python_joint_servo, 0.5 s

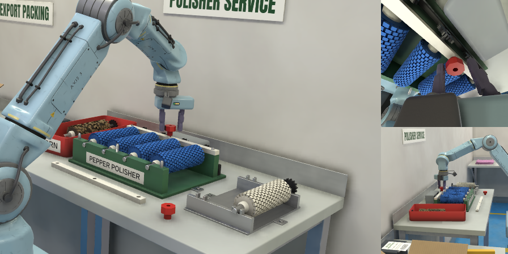R joints 5 33 21 84 -34 77 -61, 607 82 103, 0 0 -100, 84 -54 0, 40. Torso joints 429. Camera -361 -811 404, 75 62 -22, 65 -76 7
arm.servo_j([0.085, 0.568, 0.364, 1.469, -0.588, 1.345, -1.067])
arm.gripper.move(0.040)
torso.move(0.429)

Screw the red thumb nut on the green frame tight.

arm.servo_j([0.266, 0.600, 0.608, 1.488, -0.749, 1.369, -2.027])
